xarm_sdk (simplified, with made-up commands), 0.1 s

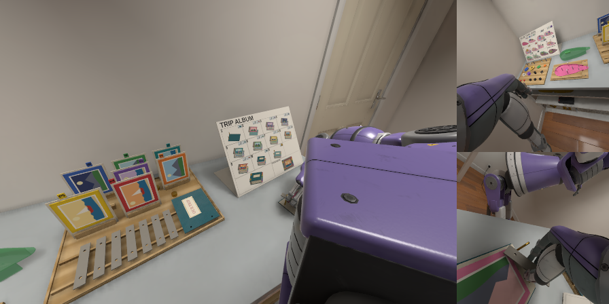R 90 -535 40, 29 20 -93, 7 97 23, 18, tips 15 30 125, 21 63 126, 4 63 125, -13 60 122. L 290 380 362, 0 0 -100, -100 0 0, 96, tips 15 12 123, 21 -106 124, 4 -106 125, -13 -107 122. Base. Head -65 30. Camera 140 -82 464, 36 -79 -50, -91 -42 0
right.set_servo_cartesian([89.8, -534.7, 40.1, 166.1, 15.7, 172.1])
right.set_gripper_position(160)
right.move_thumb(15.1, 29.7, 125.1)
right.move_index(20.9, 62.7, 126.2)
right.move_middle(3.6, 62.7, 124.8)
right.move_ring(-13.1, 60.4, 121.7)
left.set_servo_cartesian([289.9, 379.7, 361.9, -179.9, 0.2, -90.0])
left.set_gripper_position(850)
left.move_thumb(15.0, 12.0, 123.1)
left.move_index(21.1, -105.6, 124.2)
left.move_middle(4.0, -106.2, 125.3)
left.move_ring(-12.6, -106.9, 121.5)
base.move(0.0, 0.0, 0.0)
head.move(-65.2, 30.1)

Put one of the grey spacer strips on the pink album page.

right.set_servo_cartesian([89.8, -533.8, 44.6, 169.9, 10.9, 171.5])
right.set_gripper_position(31)
right.move_thumb(15.3, 39.9, 122.7)
right.move_index(21.1, 55.9, 124.4)
right.move_middle(3.7, 61.0, 124.2)
right.move_ring(-13.0, 59.2, 121.3)
left.set_servo_cartesian([290.0, 379.7, 361.8, -179.9, 0.2, -90.0])
base.move(-0.1, -0.1, 0.0)
